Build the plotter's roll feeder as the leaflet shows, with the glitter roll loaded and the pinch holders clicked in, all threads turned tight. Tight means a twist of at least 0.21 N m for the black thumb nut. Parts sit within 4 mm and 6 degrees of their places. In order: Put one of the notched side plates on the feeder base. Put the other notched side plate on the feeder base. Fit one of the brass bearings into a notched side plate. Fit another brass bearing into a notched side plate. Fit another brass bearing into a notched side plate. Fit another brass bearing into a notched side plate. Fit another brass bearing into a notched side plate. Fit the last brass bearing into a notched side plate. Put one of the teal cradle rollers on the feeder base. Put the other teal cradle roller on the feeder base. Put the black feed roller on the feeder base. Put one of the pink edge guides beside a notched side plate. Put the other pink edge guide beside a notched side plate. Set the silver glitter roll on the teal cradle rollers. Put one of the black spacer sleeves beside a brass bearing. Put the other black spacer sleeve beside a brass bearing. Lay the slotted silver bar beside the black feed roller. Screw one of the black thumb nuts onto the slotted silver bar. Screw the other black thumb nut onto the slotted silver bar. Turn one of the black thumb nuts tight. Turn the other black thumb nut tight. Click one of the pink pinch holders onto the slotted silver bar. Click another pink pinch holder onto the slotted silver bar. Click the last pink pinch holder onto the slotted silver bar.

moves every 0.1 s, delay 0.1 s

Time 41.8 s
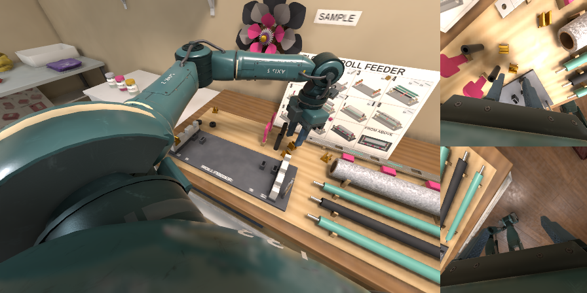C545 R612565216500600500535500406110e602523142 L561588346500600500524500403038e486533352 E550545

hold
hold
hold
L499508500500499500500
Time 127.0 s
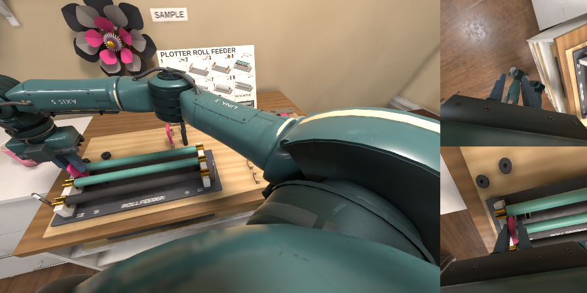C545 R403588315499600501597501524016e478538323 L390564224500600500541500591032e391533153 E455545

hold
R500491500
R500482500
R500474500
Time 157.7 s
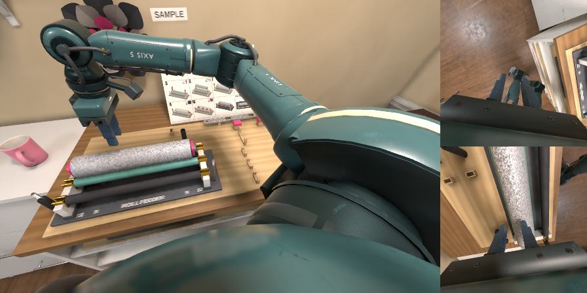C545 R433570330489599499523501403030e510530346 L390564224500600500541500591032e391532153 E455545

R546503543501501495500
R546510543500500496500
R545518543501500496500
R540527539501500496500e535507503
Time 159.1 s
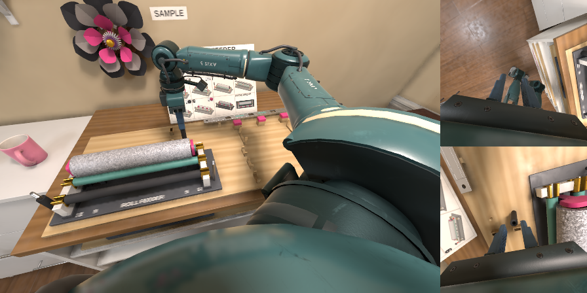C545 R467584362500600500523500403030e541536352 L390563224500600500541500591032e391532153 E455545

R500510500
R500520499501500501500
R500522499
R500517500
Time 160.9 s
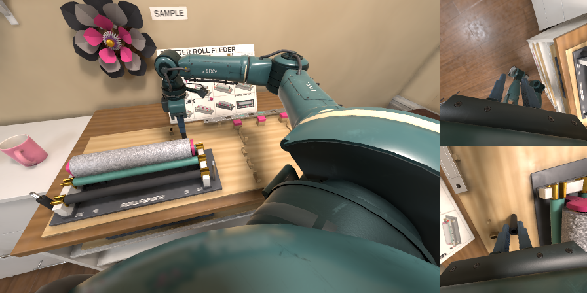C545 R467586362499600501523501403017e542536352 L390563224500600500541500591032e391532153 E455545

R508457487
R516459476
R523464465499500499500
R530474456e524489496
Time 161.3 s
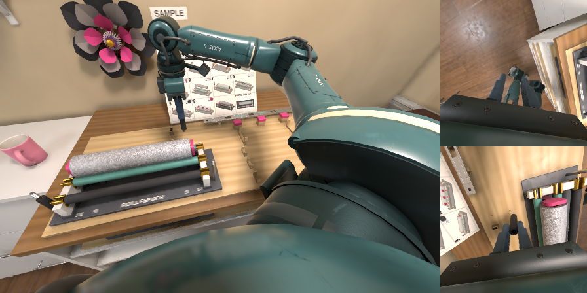C545 R470570356499600501523502403017e545531351 L390563224500600500541500591032e391532153 E455545

R533486451
R535495449
R535499449
R531501454499499499500
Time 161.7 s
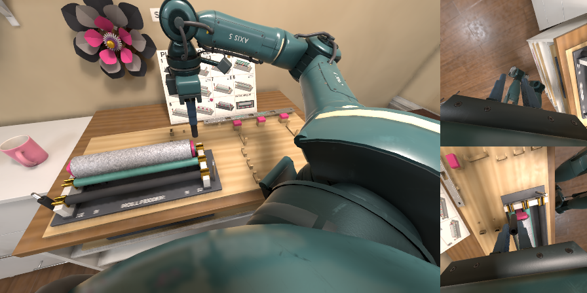C545 R484563337499600501523502403017e556529349 L390564224500600500541500591032e391532153 E455545

R526501461
R518501472
R511500483499500500500
R505501492
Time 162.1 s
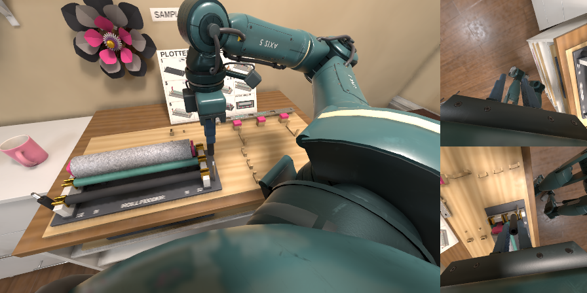C545 R495564321499600501524501403017e562529347 L390563224500600500541500591032e391532153 E455545

hold
hold
hold
hold
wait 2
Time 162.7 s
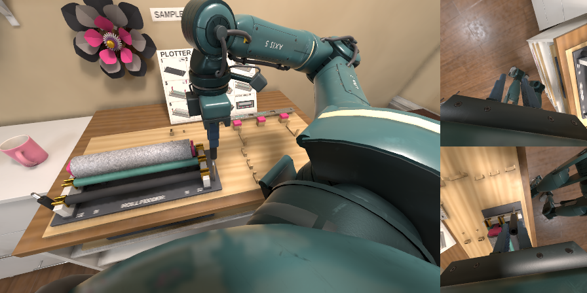C545 R496564319499600500524501403017e563530347 L390563224500600500541500591032e391532153 E455545

R500502500
R499505499500500501500
R500508499
R500509500
R500512500
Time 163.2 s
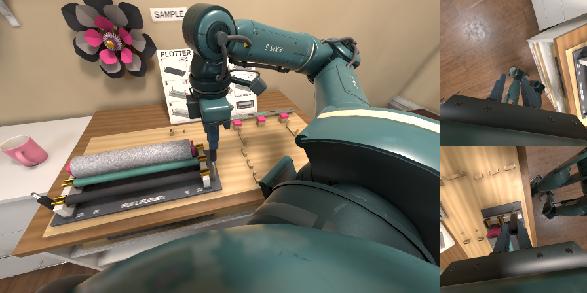C545 R496566318499600501524501403017e564530347 L390563224500600500541500591032e391532153 E455545

R500515500e504502499
R500520500
R500524500
R500528500
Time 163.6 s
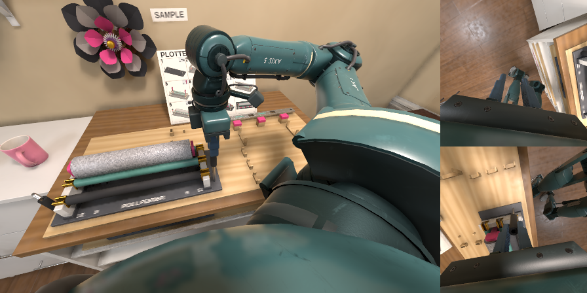C545 R496573318499600501524501403017e565532347 L390564224500600500541500591032e391532153 E455545

R500530500
R501530500
R501528499
R500521499
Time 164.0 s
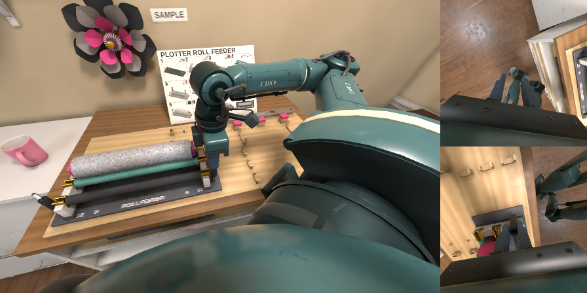C545 R496585319499600500524501403017e567537346 L390564224500600500541500591032e391532153 E455545

R500513499
R501506500
R501502500
hold
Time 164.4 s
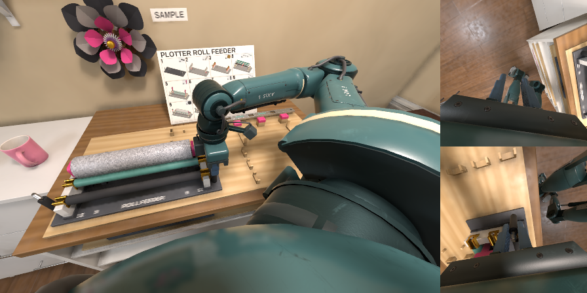C545 R496592319498600501524501403017e567539346 L390564224500600500541500591032e392532153 E455545

hold
hold
R500500499500500500510
R500500499500500500509
hold
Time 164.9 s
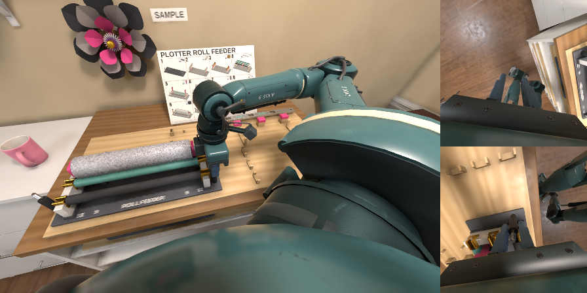C545 R496592318499600501524501403026e567539346 L390564224500600500541500591032e391532153 E455545

R500499501
hold
hold
R500500500
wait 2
R500494500
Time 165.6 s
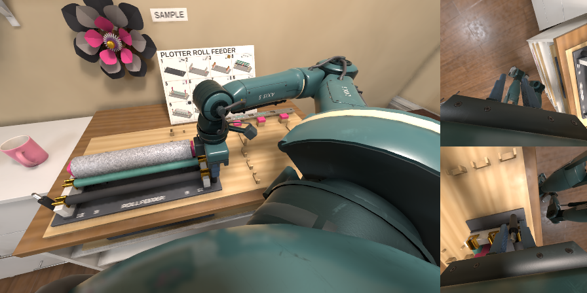C545 R496592318498600501524501403026e567539346 L390564224500600500541500591032e391532153 E455545

R500486500
R500473500
R500464501
R503463506
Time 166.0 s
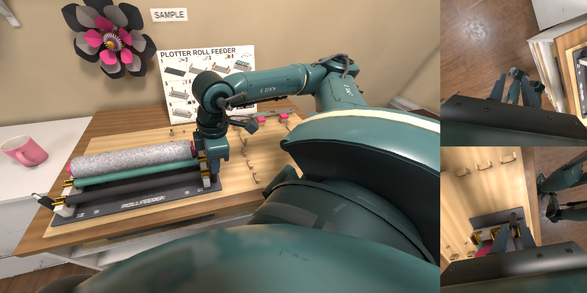C545 R496586318498600501524501403026e567537346 L390564224500600500541500591032e391532153 E455545

R506468513500500500516
R512480526
R517491538
R523497549
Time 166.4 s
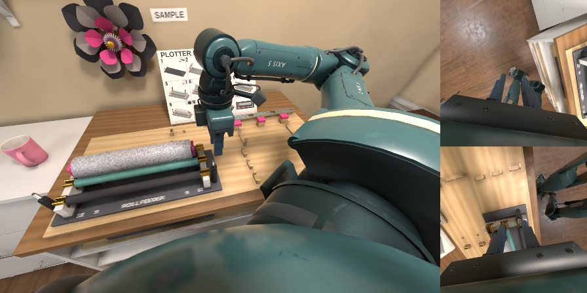C545 R499572324498600501524501403038e571534345 L390564224500600500541500591032e392532153 E455545

R525499555500500499500
R527500559
R527500559
R527502559
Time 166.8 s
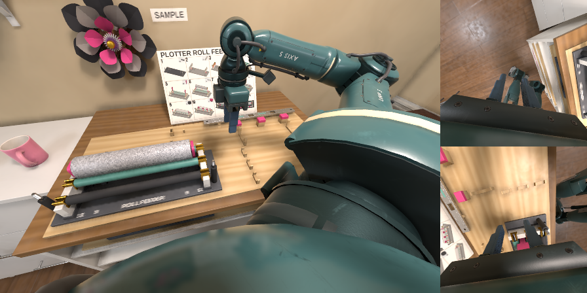C545 R509571347499600500523500403042e582536338 L390564224500600500541500591032e391532153 E455545

R527506560
R527516560
R527526560
R527534560501499499500
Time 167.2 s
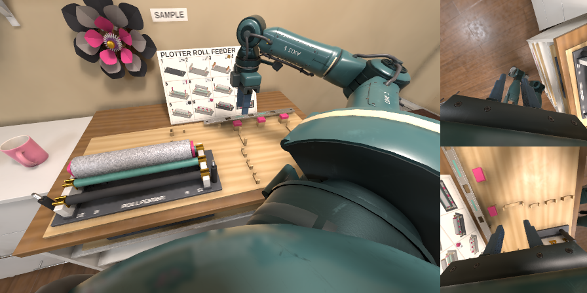C545 R522576375498600499523500403042e585537336 L390564224500600500541500591032e391532153 E455545

R526540559
R524541554e485502510 Le501500500
R520538546
R514528533
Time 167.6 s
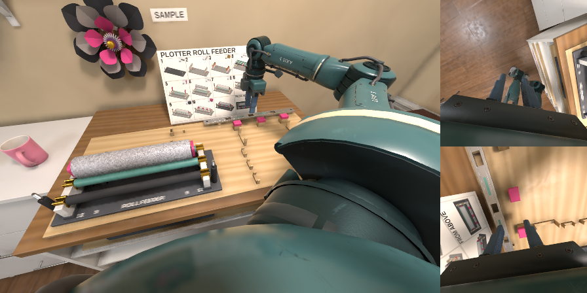C545 R532590396499600499524499403042e581539339 L390564224500600500541500591032e391532152 E455545

R508520520
R503509510
R500503503
hold
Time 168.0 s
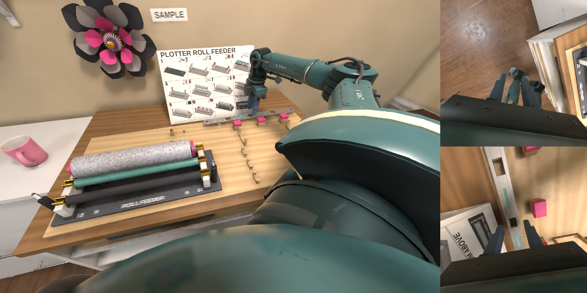C545 R536598406499600500524500403042e576540342 L390564224500600500541500591032e391532152 E455545

hold
hold
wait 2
R500508500
R500515500501501500500
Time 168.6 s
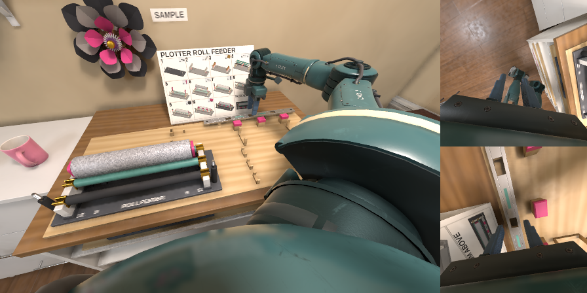C545 R536598406499600500524500403042e576540342 L390564224500600500541500591032e391532153 E455545

R500518500
R500515500
R499509500
hold
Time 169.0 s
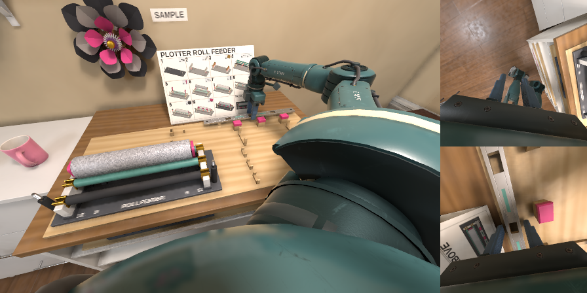C545 R536605406499600501523501403042e575541342 L390564224500600500541500591032e391532153 E455545

hold
R500500500500500500460
R500500500500500500460
R500500500500500500460
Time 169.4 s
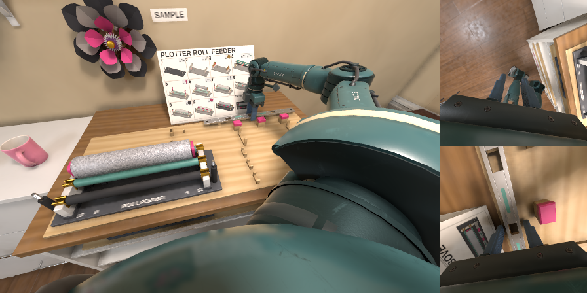C545 R536606406499600501523501403037e575541342 L390564224500600500541500591032e391532153 E455545

R500500500500500500468
hold
hold
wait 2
R497494496
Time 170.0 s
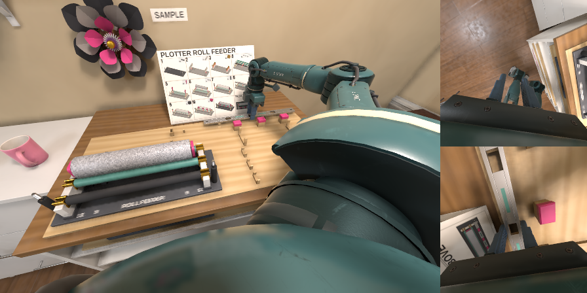C545 R536606406499600501523501403029e575541342 L390564224500600500541500591032e391532153 E455545

R492485491
R483471482
R476460474
R469454467
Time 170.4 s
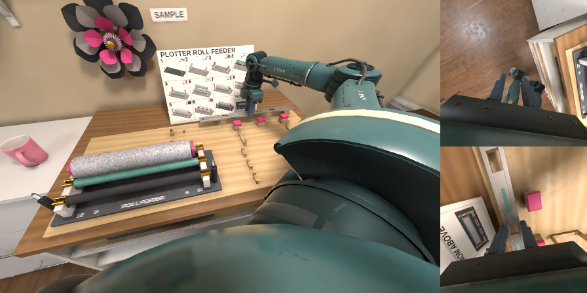C545 R531598401500600501523502403029e577540341 L390564224500600500541500591032e391532152 E455545

R466454463
R464459461
R464466460
R464478460499499500500
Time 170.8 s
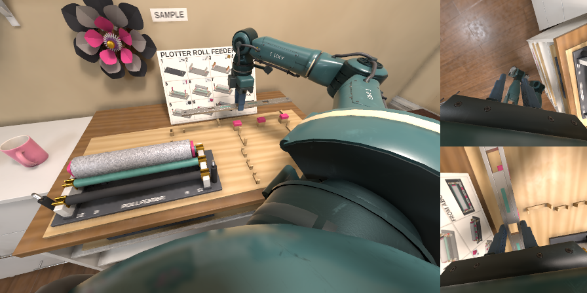C545 R515578383500600502523502403029e577537341 L390564224500600500541500591032e391532153 E455545

R464490461e486495507
R464497461e485495507
R463499460e481496509
R464499460e478499510
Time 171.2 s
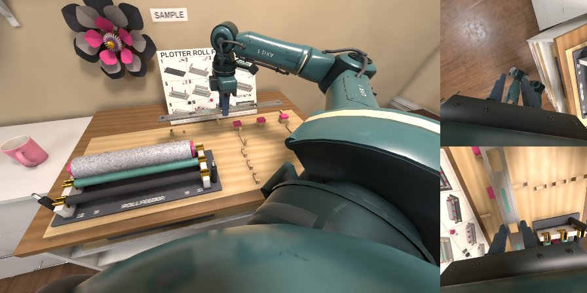C545 R502576368500600501524501403029e573535344 L390564224500600500541500591032e391532152 E455545

R464499461e476497510
R465500461
R465499461
R464499461
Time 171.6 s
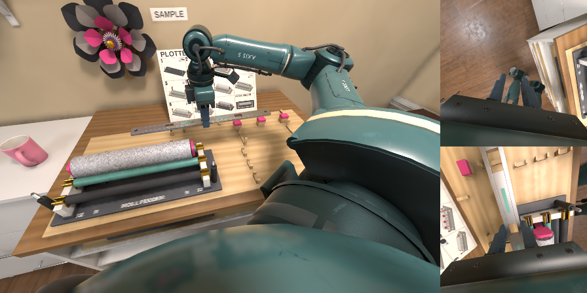C545 R487576352500600501524501403029e563534348 L390563224500600500541500591032e391532153 E455545

R464499461
R465500461
R465500461e459494504
R465499461e458493502
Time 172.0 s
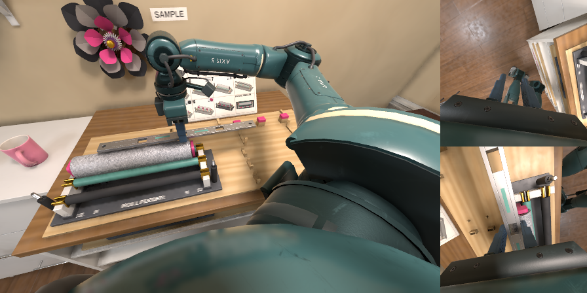C545 R472576335500600501524501403029e546534351 L390563224500600500541500591032e391532153 E455545

R465498462e456493499
R465499461
R465500462
R468499465
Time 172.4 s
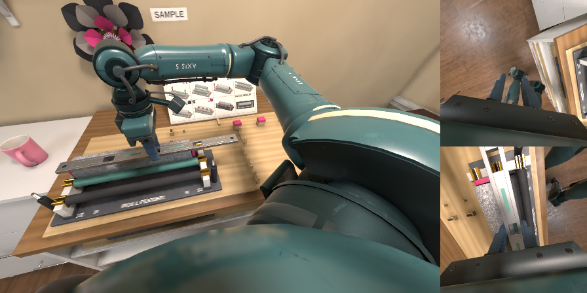C545 R457576318500600501524501403029e527531351 L390564224500600500541500591032e391532153 E455545

R473500470
R481505479
R488510488499500501500
R495508494
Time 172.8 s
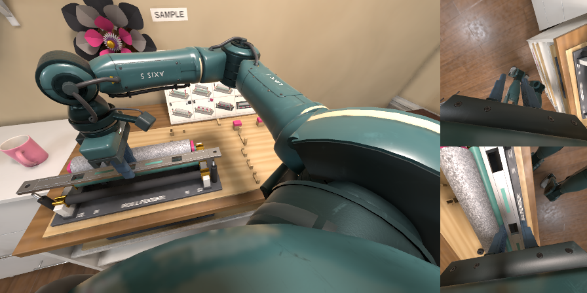C545 R447577307500600501524501403029e511530347 L390564224500600500541500591032e392532153 E455545

hold
hold
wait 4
R500501500
R500504501
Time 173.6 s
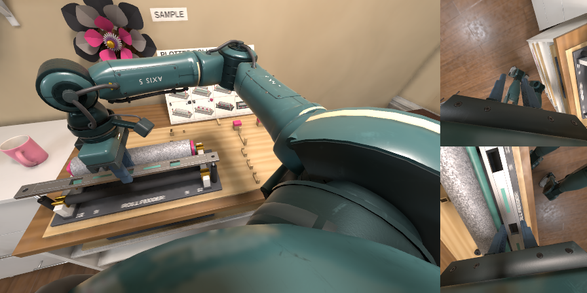C545 R446579306499600500524501403029e510532346 L390564224500600500541500591032e391532153 E455545

R500508500
R500510500
R500511499
R501510500
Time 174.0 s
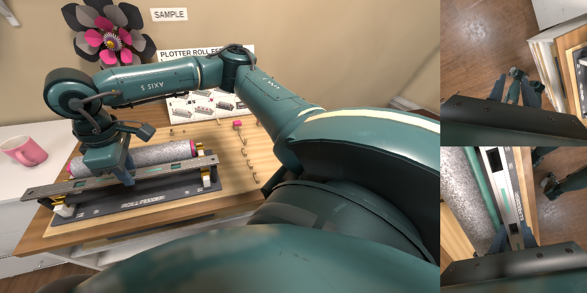C545 R446583306499600500524501403029e510533346 L390564224500600500541500591032e391532153 E455545

R501506501
R500503501501499500500
hold
R500500499
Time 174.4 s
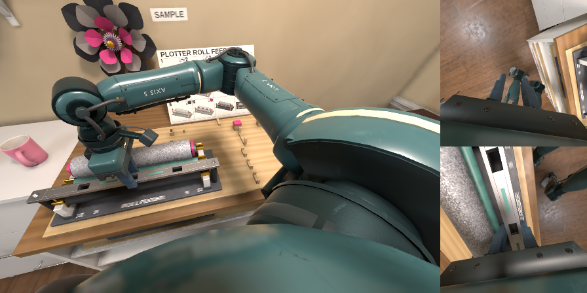C545 R446585306499600501524501403029e510535346 L390564224500600500541500591032e391532153 E455545

R500500499
R500500499
R500500500500501500500
R500501500
R500502501
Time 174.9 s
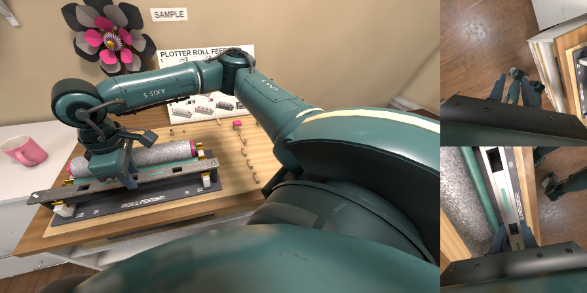C545 R446586306499600501524501403029e509535346 L390564224500600500541500591032e391532153 E455545

R500502501500499500500
R500503500
R500503500
R500502500
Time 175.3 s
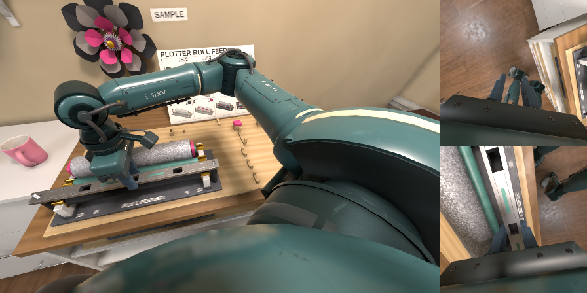C545 R446587306499600501524501403029e510536346 L390564224500600500541500591032e391532153 E455545

hold
hold
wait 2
R500500500500500500510
R500500500500500500508
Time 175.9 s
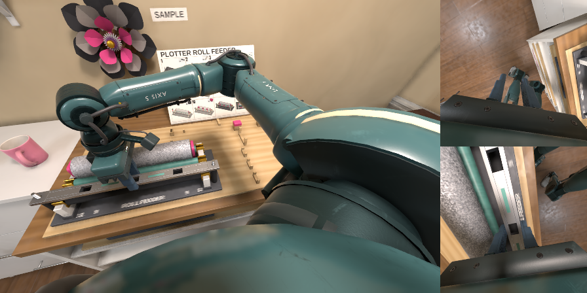C545 R446588306499600501524501403029e510536346 L390564224500600500541500591032e391532153 E455545

hold
hold
hold
hold
R500492500
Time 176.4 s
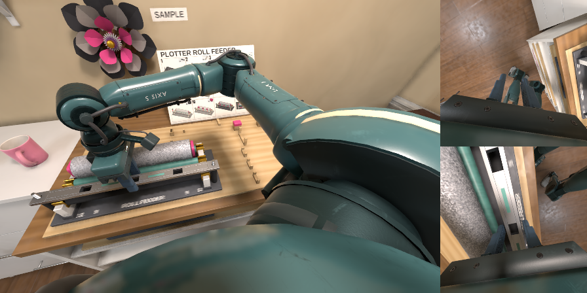C545 R446588306499600501524501403037e510536346 L390564224500600500541500591032e391532153 E455545

R500482500
R500468500
R500460500
R500464499
